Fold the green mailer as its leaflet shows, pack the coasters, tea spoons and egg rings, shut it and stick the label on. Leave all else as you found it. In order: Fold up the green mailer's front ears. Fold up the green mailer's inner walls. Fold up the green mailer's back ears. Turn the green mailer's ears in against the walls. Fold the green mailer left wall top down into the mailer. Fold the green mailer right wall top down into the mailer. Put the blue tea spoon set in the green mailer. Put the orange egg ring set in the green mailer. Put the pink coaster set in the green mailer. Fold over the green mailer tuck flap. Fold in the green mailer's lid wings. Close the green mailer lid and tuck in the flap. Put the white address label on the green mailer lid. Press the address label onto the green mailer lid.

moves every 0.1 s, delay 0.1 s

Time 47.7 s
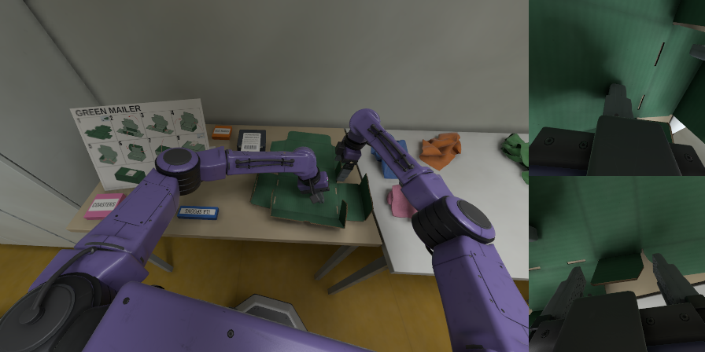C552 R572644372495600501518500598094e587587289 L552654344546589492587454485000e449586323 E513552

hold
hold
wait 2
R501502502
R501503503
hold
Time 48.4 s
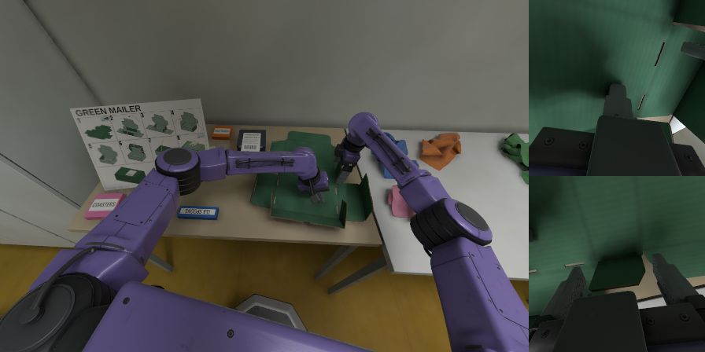C552 R572646372495600501518500598094e587588289 L552654344546589492587454485000e449586323 E513552

hold
hold
R499499493
R498495485
R498488481
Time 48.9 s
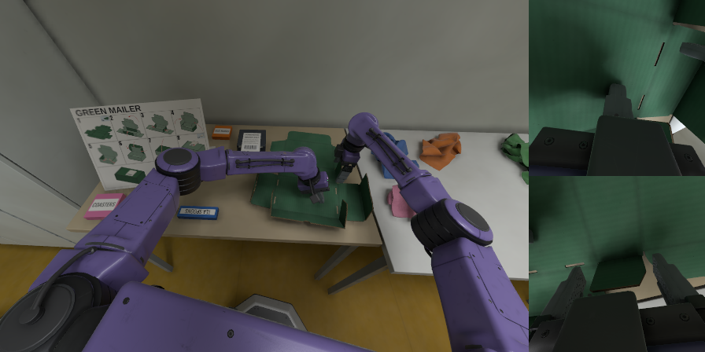C552 R572646371495600501518500598094e587589289 L552654343546589492587454485000e449586323 E513552

R498482481
R496479477e525497486
R495480471e526498484
R495485469e525499482
R496492471498500501478
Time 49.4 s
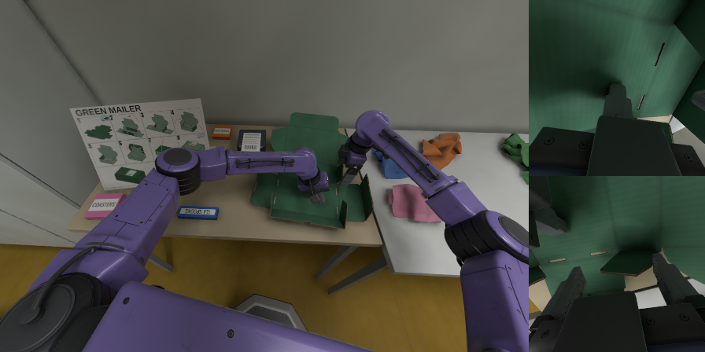C552 R570635360496600503518498598094e603587280 L552654343546589492587454485000e449586323 E513552

R496500476
R497508480497499500466
R498513486
R499515491497500501480
R500517494
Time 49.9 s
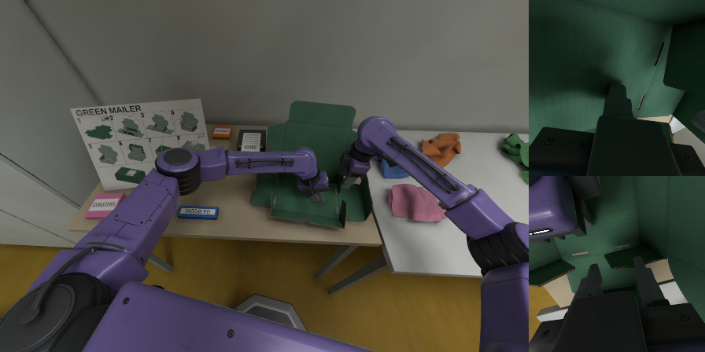C552 R568635352496600503518498598032e608587276 L552654344546589492587454484000e450586323 E513552

R500515496
R501514498498500500500
hold
hold
hold
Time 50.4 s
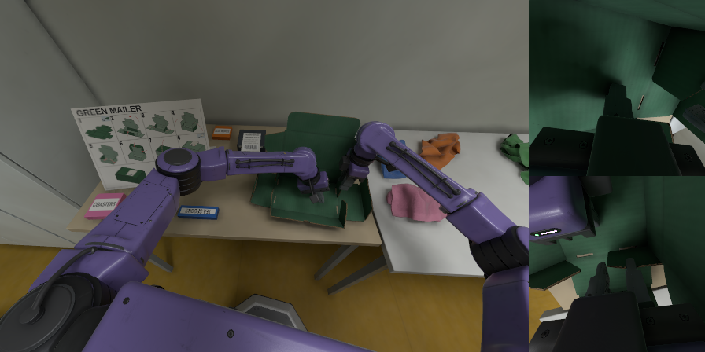C552 R568637350495600502518499598025e610588275 L552654344546589493587454484000e450587324 E513552

L491501500500500504500
L481491499500500508500
L467479497501500513500e484474505
L461466496502500514500
L455468488502501516500
L453474480502501516500
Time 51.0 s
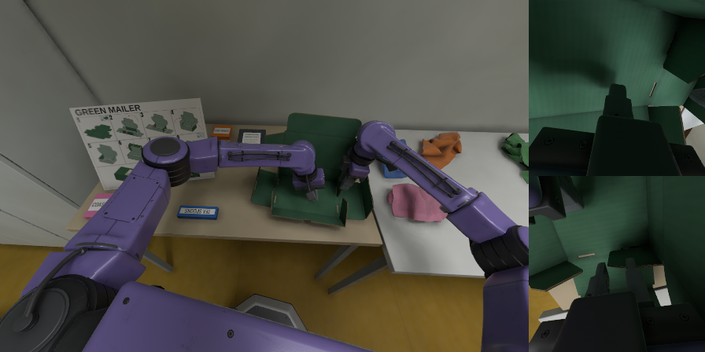C552 R568637350495600502518499598026e609588275 L542646342535594495592465484000e444578325 E513552

L452481472502501516500e477467498
L451483469502500516500e476469496
L450485469502500516500e480472495
L450486472502500516500e479472493
L449491483501501512500e472480492
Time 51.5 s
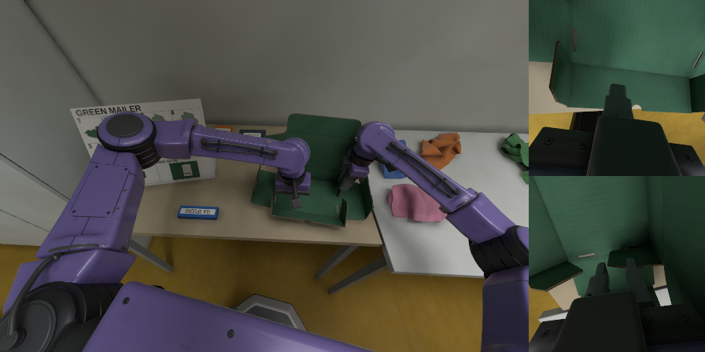C552 R568637350495600502518499598026e609588275 L518636328510600499598491482000e431561323 E513552

L451495496500500508500e467489491
L469499515e478498495
L490501529e496504500
L505504537e509508504
L508507537
